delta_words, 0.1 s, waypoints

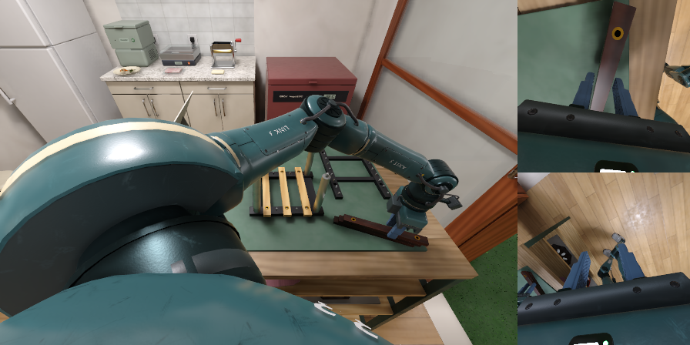R 513 247 -218, -1 100 0, -24 0 -97, 46. L 384 520 321, 0 100 0, -36 0 -93, 31. Base. Head 57 43. Camera 569, 0 68 73, 100 0 0

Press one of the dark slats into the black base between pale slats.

R up 1 tipaway 0 L up 1 ccw 1 close 31 B500501500 E499500
